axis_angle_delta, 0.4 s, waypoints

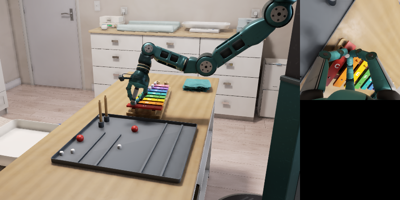R 446 460 855, 31 14 -94, 78 -60 17, 10, tips 0 -16 152, 6 4 148, -14 8 152. Base. Camera -761 1054 1366, 81 -46 -35, -49 -87 0

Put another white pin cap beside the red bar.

position: 0.0 0.0 0.0; gripper: 1.5; thumb: 0.0 -0.3 0.0; index: 0.3 0.2 0.0; middle: -0.3 0.2 0.0
base: 0.0 0.0 0.0
